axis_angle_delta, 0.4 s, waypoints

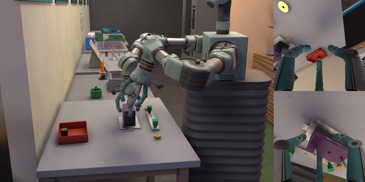R 478 132 78, 0 -2 -100, 20 -98 2, 82, tips 0 -48 146, 43 24 147, -42 25 147. L 447 344 190, 39 12 -91, -19 98 5, 54, tips 0 35 147, 30 -17 147, -30 -17 147. Base. Camera 311 1575 579, 9 -96 -27, -100 -9 -1

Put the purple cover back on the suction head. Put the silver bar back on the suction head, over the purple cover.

right position: -0.2 -0.4 5.1; rotation: -0.13 -0.11 -0.99 1.3; gripper: 5.7; thumb: 0.0 1.3 0.0; index: -1.2 -0.7 0.0; middle: 1.1 -0.7 0.0
left position: -0.1 -0.2 -0.1; rotation: -0.11 0.99 -0.02 0.4; gripper: 5.4; thumb: 0.0 0.0 0.0; index: 0.0 0.0 0.0; middle: 0.0 0.0 0.0
base: 0.0 0.0 0.0
